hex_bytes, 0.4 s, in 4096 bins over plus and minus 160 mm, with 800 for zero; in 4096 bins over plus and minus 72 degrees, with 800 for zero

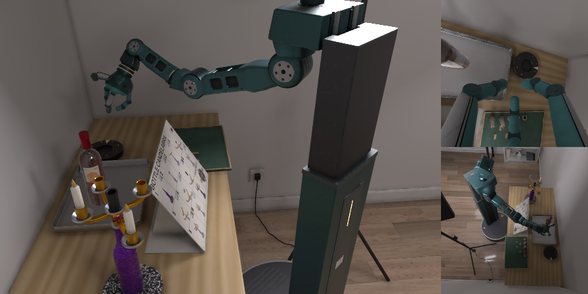R -427 595 1283, -45 87 18, 24 -8 97, 30, tips 0 -23 153, 20 12 153, -20 12 152. Base. Camera 901, -1 52 85, 100 2 0

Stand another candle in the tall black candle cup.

430BE796279E6B8B13CB5800800800800800800800800800800800800
